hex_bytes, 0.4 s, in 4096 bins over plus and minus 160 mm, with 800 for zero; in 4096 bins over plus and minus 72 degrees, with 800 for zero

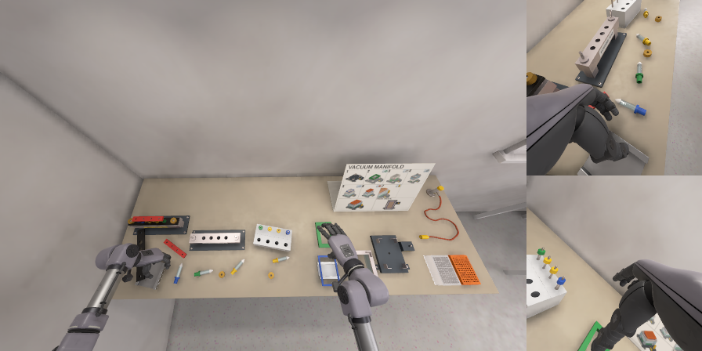R 255 759 100, -9 94 33, -25 -34 91, 96, tips 15 -12 123, 26 105 124, 5 106 125, -16 106 122, -40 102 103. L -467 894 -6, -6 86 -51, -67 -41 -61, 50, tips 14 -14 124, 23 -79 125, 5 -79 126, -11 -40 66, -27 -38 60. Base. Head 0 62. Camera 968, 0 88 47, 100 0 0

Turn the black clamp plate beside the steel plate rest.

8008008008008008000008008008008008008008008008008008008008008008007368287D179F8A5650795800800800800800800800800800800800800800800800800800800800800
